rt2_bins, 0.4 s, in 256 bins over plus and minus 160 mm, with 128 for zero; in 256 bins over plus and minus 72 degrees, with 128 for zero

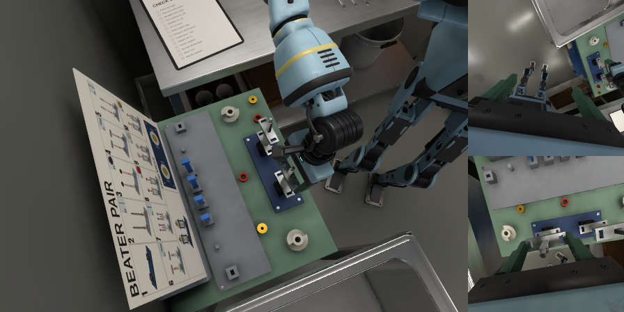R 391 -428 940, 18 -18 -97, -72 -69 0, 75. L 360 -62 1256, 0 0 -100, 0 -100 0, 110. Base. Camera 623 -480 1629, -31 -13 -94, -34 94 -1

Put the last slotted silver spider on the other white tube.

0 128 128 123 128 128 129 103 128 128 128 128 128 128 0 128 128 128
